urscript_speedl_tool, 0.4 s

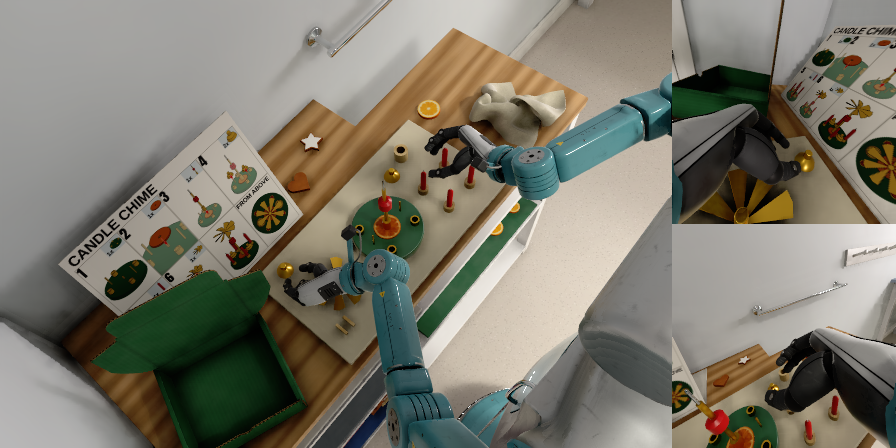R 72 985 637, -77 64 4, 5 0 100, 39, tips 15 20 124, 24 73 125, 6 74 125. L -218 1129 470, -55 61 57, 70 -2 71, 14, tips 15 -26 124, 15 -67 125, 6 -44 74. Base. Camera 2027, -11 88 46, 99 12 0

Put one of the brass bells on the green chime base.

speedl(in_tool([0.000, 0.000, 0.000, 0.00, 0.00, 0.00]), a=5) # right
rq_move(153) # right
set_thumb([0.000, 0.000, 0.000]) # right
set_index([0.000, 0.000, 0.000]) # right
set_middle([0.000, 0.000, 0.000]) # right
speedl(in_tool([0.001, -0.004, 0.002, 0.05, 0.00, -0.05]), a=5) # left
rq_move(217) # left
set_thumb([0.000, 0.000, 0.000]) # left
set_index([0.000, 0.000, 0.000]) # left
set_middle([0.000, 0.000, 0.000]) # left
set_base([0.000, 0.000, 0.000])
